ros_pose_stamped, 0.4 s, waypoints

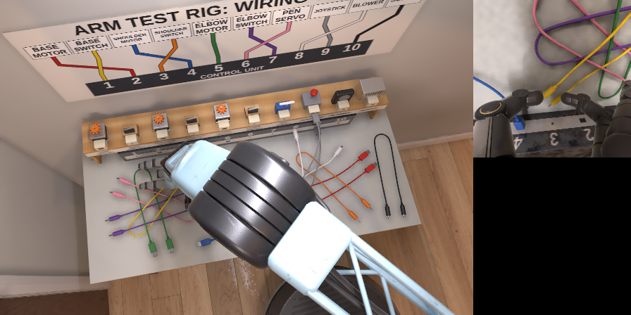R 690 399 24, 20 6 -98, 19 98 10, 30, tips 0 -27 158, 30 124 157, 0 25 160, -30 125 157. Base. Camera 362 338 1157, 28 -8 -96, -27 -96 0
pose: {position: {x: 0.6903, y: 0.3995, z: 0.0236}, orientation: {x: 0.100, y: 0.989, z: 0.039, w: 0.097}}
gripper: {position: 0.0296}
thumb: {thumb_x: 0.0000, thumb_y: -0.0274, thumb_z: 0.1580}
index: {index_x: 0.0303, index_y: 0.1243, index_z: 0.1572}
middle: {middle_x: 0.0000, middle_y: 0.0255, middle_z: 0.1601}
ring: {ring_x: -0.0303, ring_y: 0.1248, ring_z: 0.1568}
base: {forward: 0.0000, left: 0.0000, turn_left: 0.000}

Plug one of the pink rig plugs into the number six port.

pose: {position: {x: 0.6916, y: 0.3994, z: 0.0024}, orientation: {x: 0.093, y: 0.990, z: 0.043, w: 0.098}}
gripper: {position: 0.0282}
thumb: {thumb_x: 0.0000, thumb_y: -0.0262, thumb_z: 0.1576}
index: {index_x: 0.0303, index_y: 0.1253, index_z: 0.1572}
middle: {middle_x: 0.0000, middle_y: 0.0248, middle_z: 0.1602}
ring: {ring_x: -0.0303, ring_y: 0.1251, ring_z: 0.1573}
base: {forward: 0.0002, left: 0.0000, turn_left: 0.000}
